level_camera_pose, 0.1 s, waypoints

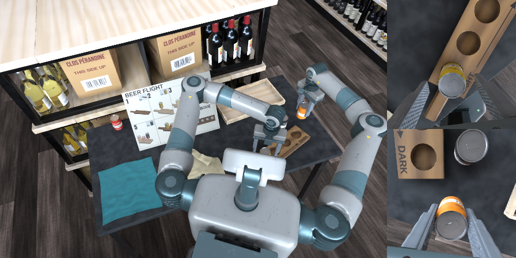R 485 1124 940, 1 100 0, -48 0 88, 50. L 256 1114 693, 0 100 0, 96 0 -28, 84. Base. Camera 1205, -5 80 60, 100 7 0
R621781485501600500452500588050 L564778423500600500596500472084 B500500500

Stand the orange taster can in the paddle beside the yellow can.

R617767480500600500452500588046 L558768425500600500598500480104
